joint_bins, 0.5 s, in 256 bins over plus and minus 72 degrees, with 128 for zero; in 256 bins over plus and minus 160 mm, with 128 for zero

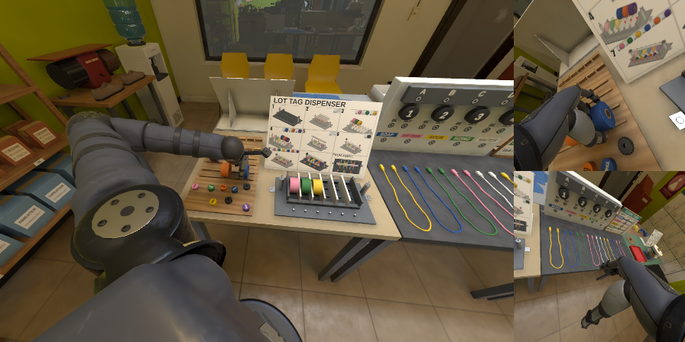R joints 109 55 -72 103 -99 95 -133, 532 -256 365, 0 0 -100, 100 0 0, 96, tips 15 -12 123, 21 106 124, 4 106 125, -13 107 122, -28 104 102. L joints 85 92 -104 129 39 -73 93, 408 447 45, 0 0 -100, -72 -69 0, 30, tips 8 -16 124, 22 -83 126, 7 -39 65, -10 -38 59, -21 -38 54. Torso joints 629. Base. Head 46 45. Camera 106 58 542, 49 50 -71, 72 -70 0

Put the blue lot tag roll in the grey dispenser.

128 128 128 128 128 128 128 255 128 128 128 128 128 128 128 128 128 128 128 128 128 128 128 137 130 143 132 145 113 116 46 127 121 127 127 136 127 128 126 125 128 127 126 128 128 127 128 128 128 128 128 128
